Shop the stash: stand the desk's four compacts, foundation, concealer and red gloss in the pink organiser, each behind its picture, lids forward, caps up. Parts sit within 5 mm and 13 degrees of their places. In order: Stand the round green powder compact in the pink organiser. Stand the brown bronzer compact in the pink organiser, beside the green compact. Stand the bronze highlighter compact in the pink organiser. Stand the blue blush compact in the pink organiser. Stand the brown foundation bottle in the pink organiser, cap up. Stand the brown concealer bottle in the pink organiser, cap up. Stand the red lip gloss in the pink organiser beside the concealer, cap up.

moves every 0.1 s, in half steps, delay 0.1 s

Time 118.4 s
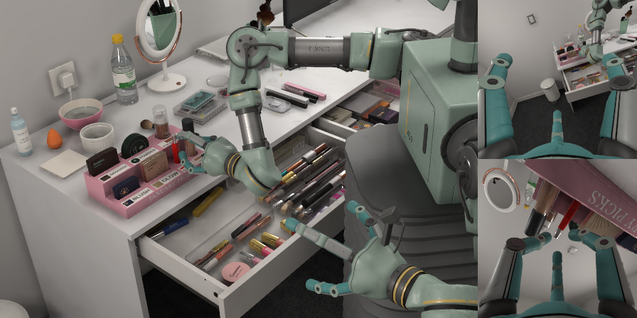C534 R456716592426503568432498426035t500481647i525514647m476514646e498654590 L520677451434507575572478566142t500582647i571459647m429459647e593735414

R551412513477500478500e540430610
R543426510482500481500e539458609
R532444506487500486500e533482587
R518466501
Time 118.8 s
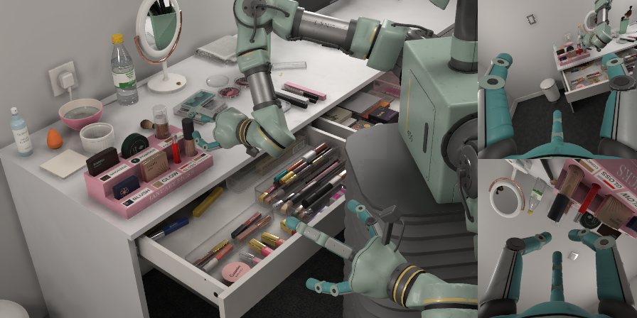C534 R464702595428521566432497427035t500481647i525514647m476514646e504637602 L521677452434507575572478566142t500582647i571459647m429459647e594734414

R510484498497500496500
hold
L504500497
R505500495500500500500
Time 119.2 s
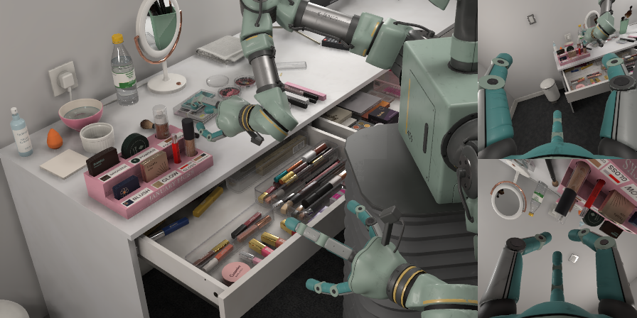C534 R466698595429526566432497427035t500481647i525514647m476514646e507634607 L520677452434507575572478566142t500582647i571459647m429459647e594735414

hold
hold
R505500495
hold
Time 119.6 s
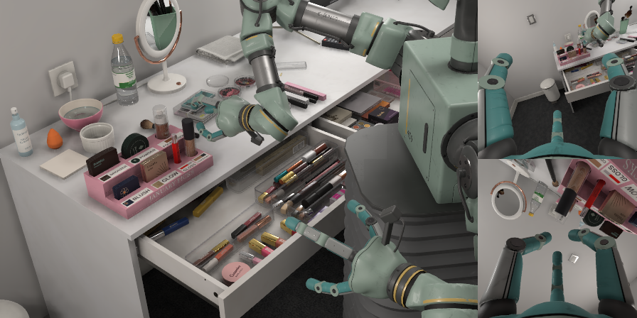C534 R466698595429526566431497427035t500481647i525514647m476514646e506634607 L521677452434507575572478566142t500582647i571459647m429459647e594734414

hold
hold
hold
hold
